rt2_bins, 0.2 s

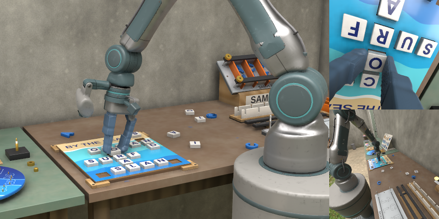R 462 246 33, 5 18 -98, 24 95 19, 28. Base. Camera -692 1090 528, 71 -65 -26, -67 -74 0

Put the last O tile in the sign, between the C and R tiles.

0 128 128 124 128 128 128 254 128 128 128
